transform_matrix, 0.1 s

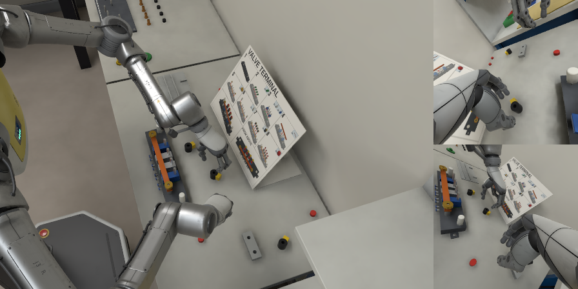R 565 -301 143, 0 0 -100, 76 64 0, 27, tips 15 29 134, 26 72 135, 7 73 135, -11 44 71. L 638 -66 75, -1 1 -100, -63 78 2, 49, tips 13 -18 134, 25 -83 135, 7 -84 135, -11 -43 71. Base. Camera 380 -796 1221, 21 56 -80, 95 -32 2
right matrix: -0.644 0.765 -0.001 0.565 0.765 0.644 0.001 -0.301 0.001 0.000 -1.000 0.143; gripper: 0.027; thumb: 0.015 0.029 0.134; index: 0.026 0.072 0.135; middle: 0.007 0.073 0.135; ring: -0.011 0.044 0.071
left matrix: -0.776 -0.631 -0.014 0.638 -0.631 0.776 0.008 -0.066 0.006 0.015 -1.000 0.075; gripper: 0.049; thumb: 0.013 -0.018 0.134; index: 0.025 -0.083 0.135; middle: 0.007 -0.084 0.135; ring: -0.011 -0.043 0.071
base: 0.000 0.000 0.000

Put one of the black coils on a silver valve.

right matrix: -0.645 0.764 0.000 0.564 0.764 0.645 0.001 -0.301 0.001 0.001 -1.000 0.143; gripper: 0.028
left matrix: -0.779 -0.628 0.001 0.647 -0.628 0.779 0.000 -0.082 0.000 -0.001 -1.000 0.057; thumb: 0.014 -0.018 0.134
